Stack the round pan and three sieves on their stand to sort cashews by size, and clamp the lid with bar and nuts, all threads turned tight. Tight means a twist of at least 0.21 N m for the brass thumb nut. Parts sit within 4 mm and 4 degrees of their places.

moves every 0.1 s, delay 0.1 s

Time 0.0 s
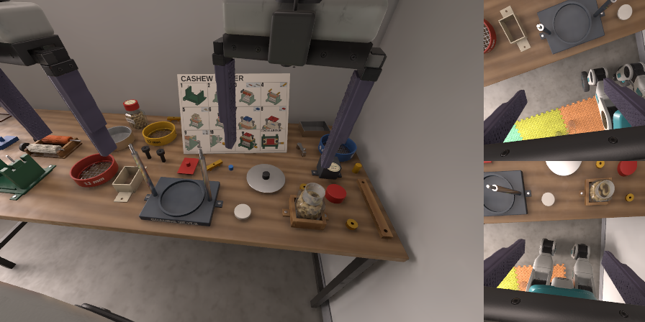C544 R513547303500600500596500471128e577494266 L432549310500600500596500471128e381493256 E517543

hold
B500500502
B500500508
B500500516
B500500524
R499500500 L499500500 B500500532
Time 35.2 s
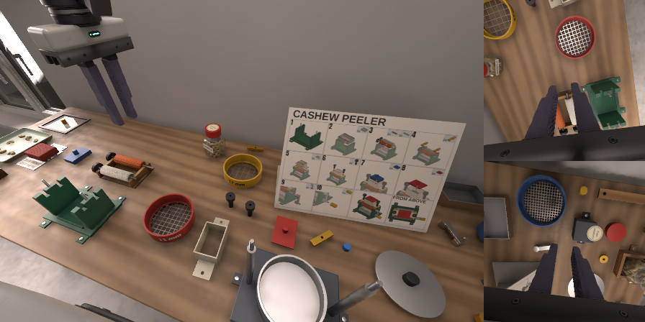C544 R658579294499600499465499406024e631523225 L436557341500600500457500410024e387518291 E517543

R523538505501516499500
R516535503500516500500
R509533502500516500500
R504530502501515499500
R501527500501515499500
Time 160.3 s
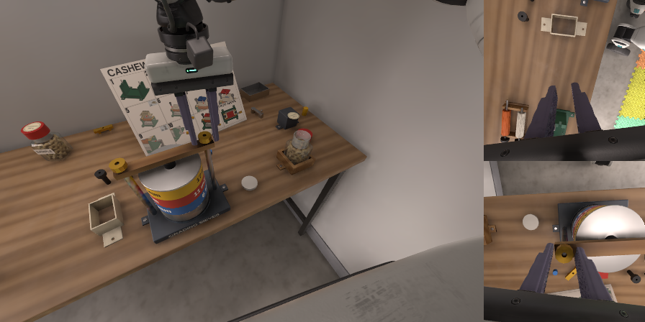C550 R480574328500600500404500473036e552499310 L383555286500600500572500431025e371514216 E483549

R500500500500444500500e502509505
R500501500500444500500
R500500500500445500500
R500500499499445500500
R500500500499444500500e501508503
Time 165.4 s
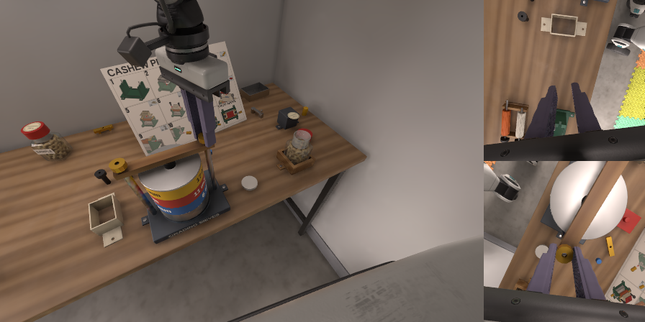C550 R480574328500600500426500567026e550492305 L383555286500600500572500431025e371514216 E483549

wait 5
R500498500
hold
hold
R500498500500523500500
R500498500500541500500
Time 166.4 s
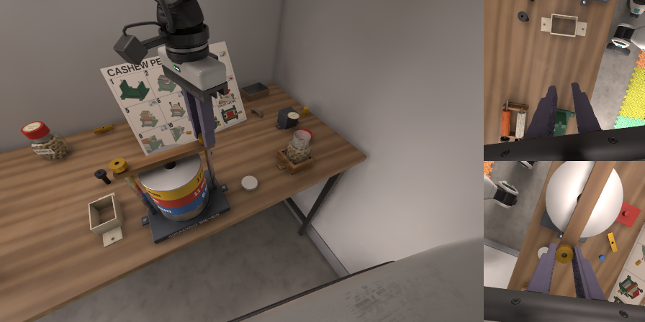C550 R480574328500600500433500574027e549491304 L383555286500600500572500431025e372514216 E483549

R500499500500531499500
hold
hold
hold
R500499500500521500500
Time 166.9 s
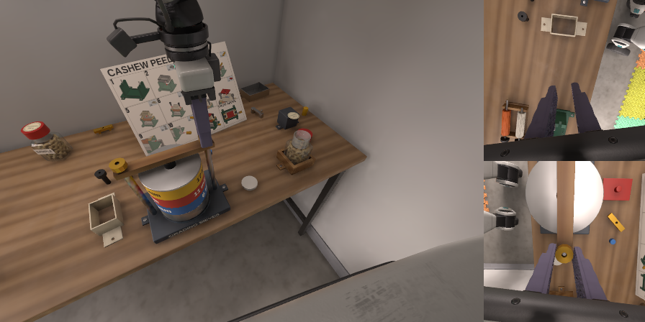C550 R480574328500600500466500594028e548489302 L383555286500600500572500431025e372514216 E483549

R500499500500538500510
R500500500500528500508
hold
hold
hold
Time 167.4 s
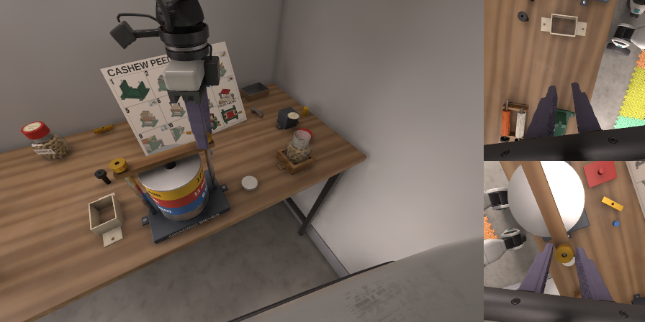C550 R480573328500600500502500600037e547486300 L383555286500600500572500431025e372514216 E483549

hold
R500500500500497500500
R500500500500478500500
R500500500500458500500
R500500500500450500500
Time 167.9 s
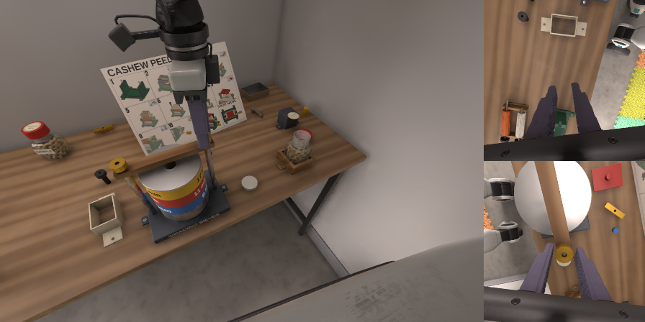C550 R480573328500600500480500598036e547487301 L383555286500600500572500431025e372514216 E483549

R500500500500452500500
R500500500500470500500
R500500500500489500500
hold
R500500500500500500464
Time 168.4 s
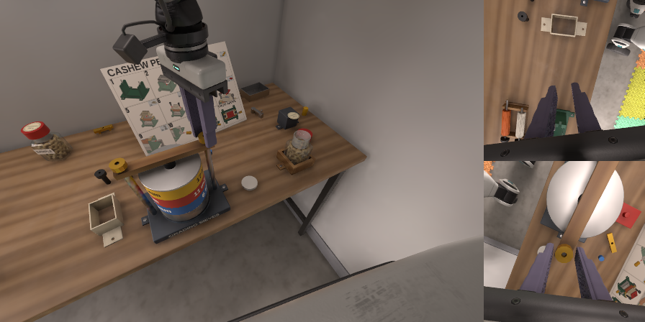C550 R480573328500600500431501572036e549492305 L383555286500600500572500431025e372514216 E483549

hold
hold
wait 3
R500500500500501500500
R500500500500502500500
R500500500500503500500e499496497
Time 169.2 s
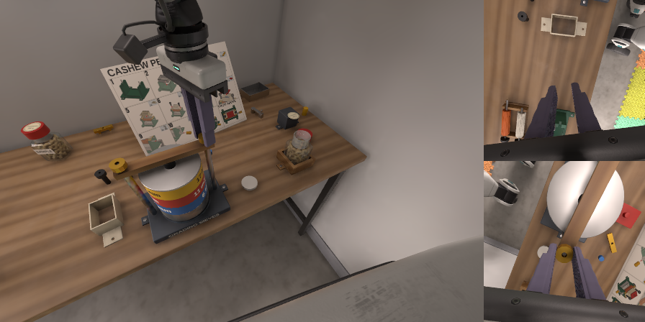C550 R480573328500600500431500572026e549492305 L383555286500600500572500431025e371514216 E483549

hold
hold
R500500500500502500500
hold
R500500500500502500515
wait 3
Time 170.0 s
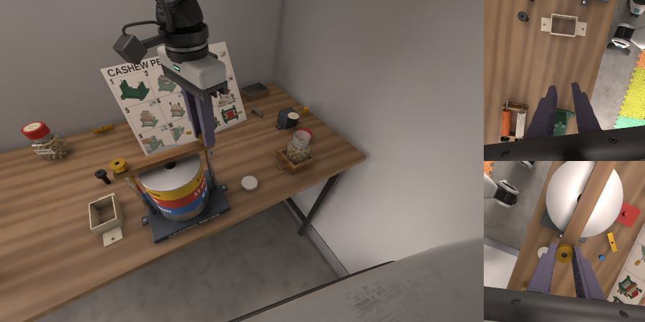C550 R480574328500600500432500573027e549491304 L383555286500600500572500431025e371514216 E483549

hold
hold
R500493500
R500481500
R503471500
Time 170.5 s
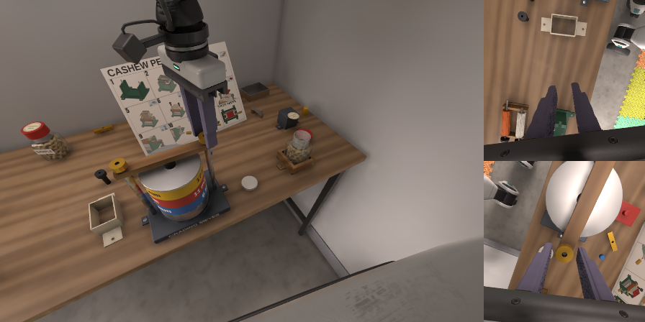C550 R480572328500600500433500574042e549491304 L383555286500600500572500431025e372514216 E483549

R508466500
R518469502
R529477503
R537484503
R539486504
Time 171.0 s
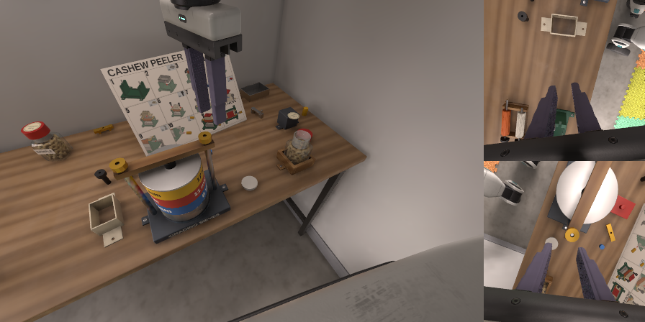C550 R485558328500600500433500574042e557485301 L383555286500600500572500431025e372514216 E483549

R535488504
R529490503
R520494502
R509497501
hold
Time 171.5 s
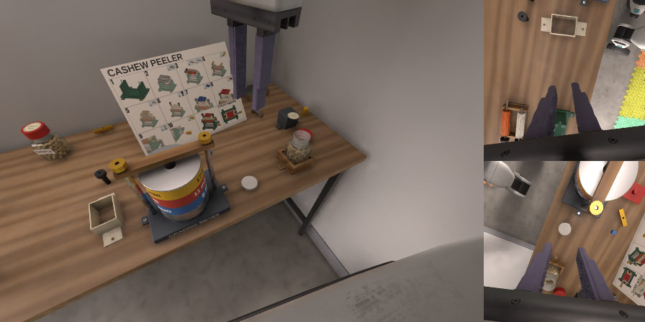C550 R504551330500600500433500574042e572484299 L383555286500600500572500431025e371514216 E483549

hold
hold
hold
hold
R499501500
hold
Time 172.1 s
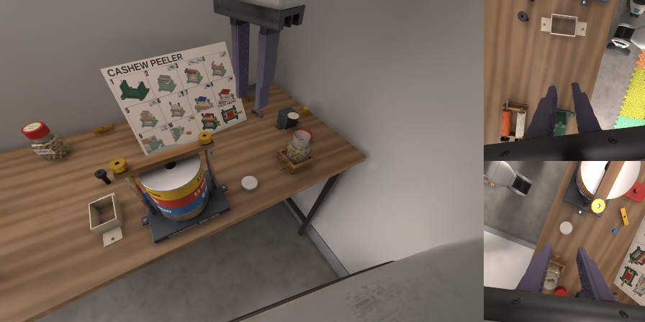C550 R505551331500600500433500574042e572484298 L383555286500600500572500431025e372514216 E483549

R500501500
hold
hold
hold
hold
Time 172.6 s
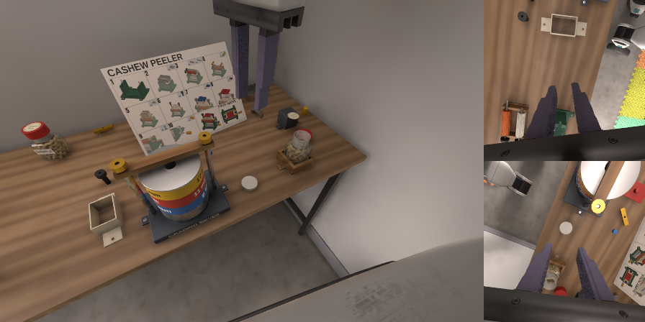C550 R504551331500600500433500574042e572484299 L383555286500600500572500431025e371514216 E483549

hold
hold
hold
hold
hold
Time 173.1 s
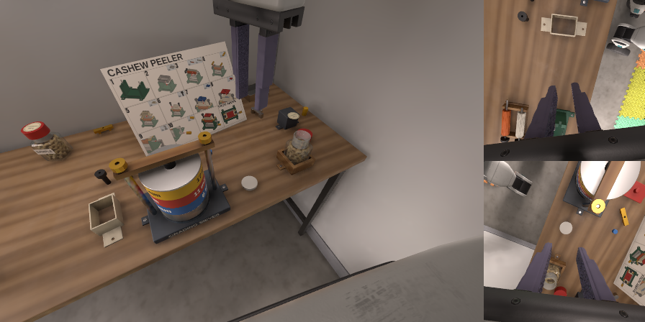C550 R504551331500600500433500574042e572484299 L383555286500600500572500431025e371514216 E483549

done
